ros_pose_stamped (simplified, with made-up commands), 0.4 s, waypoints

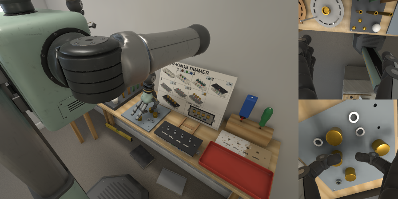R 440 -26 33, -5 2 -100, -96 29 5, 23, tips 0 -22 129, 23 98 133, 0 20 131, -23 103 129. L 389 387 349, 0 0 -100, 0 -100 0, 126, tips 0 76 145, 23 -74 147, 0 -74 147, -23 -74 147. Base. Camera -64 -496 654, 58 54 -61, 64 -77 -6
right_pose: {position: {x: 0.4396, y: -0.0261, z: 0.0334}, orientation: {x: 0.595, y: -0.803, z: -0.021, w: 0.013}}
right_gripper: {position: 0.0234}
right_thumb: {thumb_x: 0.0000, thumb_y: -0.0216, thumb_z: 0.1290}
right_index: {index_x: 0.0230, index_y: 0.0978, index_z: 0.1333}
right_middle: {middle_x: 0.0000, middle_y: 0.0195, middle_z: 0.1308}
right_ring: {ring_x: -0.0230, ring_y: 0.1027, ring_z: 0.1292}
left_pose: {position: {x: 0.3889, y: 0.3868, z: 0.3495}, orientation: {x: 1.000, y: 0.000, z: -0.001, w: 0.001}}
left_gripper: {position: 0.1261}
left_thumb: {thumb_x: 0.0000, thumb_y: 0.0757, thumb_z: 0.1449}
left_index: {index_x: 0.0230, index_y: -0.0741, index_z: 0.1465}
left_middle: {middle_x: 0.0000, middle_y: -0.0741, middle_z: 0.1465}
left_ring: {ring_x: -0.0230, ring_y: -0.0741, ring_z: 0.1465}
base: {forward: 0.0000, left: 0.0000, turn_left: 0.000}

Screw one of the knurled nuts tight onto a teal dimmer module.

right_pose: {position: {x: 0.4025, y: -0.0754, z: 0.0274}, orientation: {x: 0.573, y: -0.819, z: -0.022, w: 0.017}}
right_gripper: {position: 0.0231}
right_thumb: {thumb_x: 0.0000, thumb_y: -0.0217, thumb_z: 0.1283}
right_index: {index_x: 0.0230, index_y: 0.1025, index_z: 0.1286}
right_middle: {middle_x: 0.0000, middle_y: 0.0200, middle_z: 0.1306}
right_ring: {ring_x: -0.0230, ring_y: 0.1027, ring_z: 0.1293}
left_pose: {position: {x: 0.3890, y: 0.3878, z: 0.3491}, orientation: {x: 1.000, y: 0.000, z: 0.000, w: 0.000}}
base: {forward: 0.0001, left: 0.0003, turn_left: 0.000}
